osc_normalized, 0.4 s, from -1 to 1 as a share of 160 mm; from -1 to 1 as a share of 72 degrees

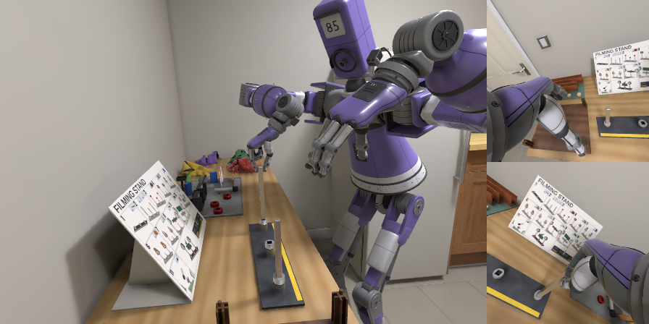R 462 -39 1037, 1 -1 -100, 92 -40 1, 2, tips 15 34 124, 16 58 126, 7 45 63, -10 43 55. L 528 373 1161, 0 -26 -97, -100 0 0, 96, tips 15 12 123, 21 -106 124, 4 -106 125, -13 -107 122. Base. Camera 871 710 1283, -41 -88 -25, -90 44 -6

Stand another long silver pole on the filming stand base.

[0.000, 0.000, -0.044, 0.000, 0.000, 0.000, 1.00, 0.000, 0.000, 0.000, 0.000, 0.000, 0.000, 0.000, 0.000, 0.000, 0.000, 0.000, 0.000, 0.000, 0.000, 0.000, 0.000, 0.000, 0.000, -1.00, 0.000, 0.000, 0.000, 0.000, 0.000, 0.000, 0.000, 0.000, 0.000, 0.000, 0.000, 0.000, 0.000, 0.000, 0.000]
